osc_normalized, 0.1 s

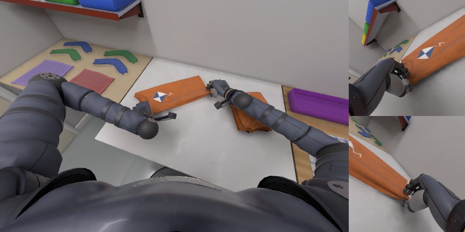R 595 -186 28, 44 20 -88, 80 37 48, 20, tips 15 29 125, 21 64 125, 4 65 125, -12 66 122, -28 68 109. L 433 153 30, 30 14 -94, -86 -39 -33, 22, tips 15 -28 124, 21 -66 125, 4 -65 125, -12 -66 122, -28 -68 109. Camera 118 3 543, 51 2 -86, 4 -100 0

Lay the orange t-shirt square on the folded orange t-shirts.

[-0.008, -0.004, 0.005, -0.001, 0.006, -0.001, 0.39, 0.000, -0.006, 0.000, 0.000, 0.006, 0.000, 0.000, 0.007, 0.000, 0.000, 0.007, 0.000, 0.000, 0.007, 0.000, -0.004, -0.002, 0.004, 0.000, 0.000, 0.000, 0.39, -0.001, 0.008, -0.001, -0.001, -0.009, 0.000, 0.000, -0.011, -0.001, 0.000, -0.009, 0.000, 0.000, -0.010, 0.000]
